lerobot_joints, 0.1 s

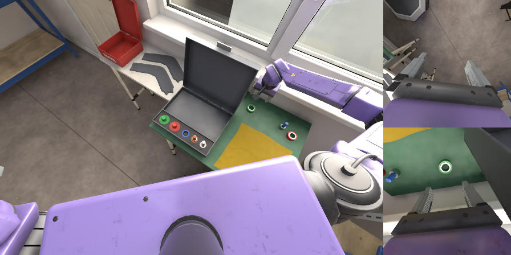R joints 69 78 92 103 43 81 -126, 485 -447 146, 17 -18 -97, 72 69 0, 72. L joints 153 1 -65 118 47 -62 -65, 266 556 347, 0 0 -100, 0 100 0, 94. Torso joints 829. Base. Head -11 66. Camera 109 -12 762, 40 -8 -91, -20 -98 0
{"right_j1.pos": 68.6, "right_j2.pos": 78.3, "right_j3.pos": 91.9, "right_j4.pos": 103.2, "right_j5.pos": 43.3, "right_j6.pos": 81.4, "right_j7.pos": -126.2, "right_grip.pos": 77, "left_j1.pos": 153.2, "left_j2.pos": 1.1, "left_j3.pos": -65.1, "left_j4.pos": 118.2, "left_j5.pos": 46.9, "left_j6.pos": -61.9, "left_j7.pos": -65.3, "left_grip.pos": 100, "t1.pos": 829.3, "forward.pos": 0.0, "left.pos": 0.0, "turn_left.pos": 0.0, "pan.pos": -11.4, "tilt.pos": 66.0}

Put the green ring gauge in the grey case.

{"right_j1.pos": 64.1, "right_j2.pos": 74.1, "right_j3.pos": 88.9, "right_j4.pos": 97.4, "right_j5.pos": 43.3, "right_j6.pos": 72.4, "right_j7.pos": -121.3, "right_grip.pos": 77, "left_j1.pos": 153.2, "left_j2.pos": 1.2, "left_j3.pos": -65.0, "left_j4.pos": 118.2, "left_j5.pos": 46.9, "left_j6.pos": -61.9, "left_j7.pos": -65.3, "left_grip.pos": 100, "t1.pos": 829.4, "forward.pos": -0.2, "left.pos": 0.0, "turn_left.pos": 0.0, "pan.pos": -11.4, "tilt.pos": 66.0}
